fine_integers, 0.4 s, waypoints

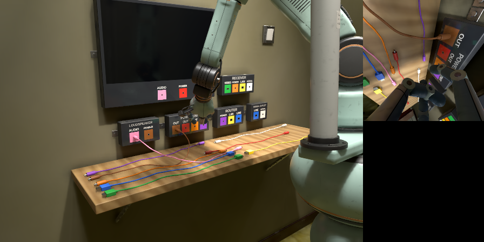R 466 122 925, 54 -32 -78, 67 -40 63, 34, tips 0 29 102, 20 11 147, -20 11 147. Base. Camera -368 763 1171, 81 -54 -22, -56 -83 -1
46623,12177,92531,21906,12451,4404,3354,0,2857,10195,1992,1119,14659,-2003,1109,14660,0,0,0

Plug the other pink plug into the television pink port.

43618,5890,87169,24143,7445,2420,3313,0,2862,10203,1981,1121,14663,-2000,1125,14672,19,2,-3
